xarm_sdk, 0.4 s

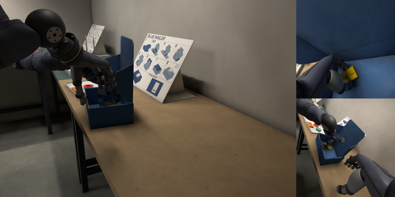R 416 -250 967, 13 12 -98, 73 66 17, 67, tips 15 6 125, 21 88 125, 4 88 125, -13 88 121, -28 90 109. L 506 14 824, 0 1 -100, -89 -46 0, 35, tips 15 -20 125, 24 -70 125, 6 -70 126, -10 -42 56, -22 -42 51. Base. Camera 343 -860 1170, 33 88 -34, 94 -35 1
right.set_servo_cartesian([415.7, -250.3, 967.5, 170.0, 0.0, 131.8])
right.set_gripper_position(597)
right.move_thumb(15.0, 5.7, 124.5)
right.move_index(21.2, 87.8, 125.0)
right.move_middle(3.9, 88.4, 125.5)
right.move_ring(-12.9, 88.2, 121.5)
right.move_little(-27.8, 90.4, 108.8)
left.set_servo_cartesian([505.8, 14.3, 824.3, 179.9, 0.4, -62.8])
left.set_gripper_position(310)
left.move_thumb(15.3, -20.2, 124.5)
left.move_index(23.8, -70.0, 125.2)
left.move_middle(6.3, -70.5, 125.7)
left.move_ring(-10.4, -42.0, 56.2)
left.move_little(-22.1, -42.0, 51.0)
base.move(0.0, 0.0, 0.0)

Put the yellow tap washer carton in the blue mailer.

right.set_servo_cartesian([415.4, -250.4, 967.6, 170.0, 0.0, 131.8])
right.set_gripper_position(599)
right.move_index(21.2, 87.9, 124.9)
right.move_middle(4.1, 88.4, 125.4)
right.move_ring(-12.9, 88.4, 121.5)
left.set_servo_cartesian([505.3, 14.2, 819.1, 180.0, 0.4, -62.9])
left.set_gripper_position(325)
left.move_thumb(15.3, -18.6, 124.5)
left.move_index(23.9, -71.7, 125.3)
left.move_middle(6.4, -72.1, 125.5)
left.move_ring(-10.1, -41.9, 56.5)
left.move_little(-21.7, -42.0, 50.9)
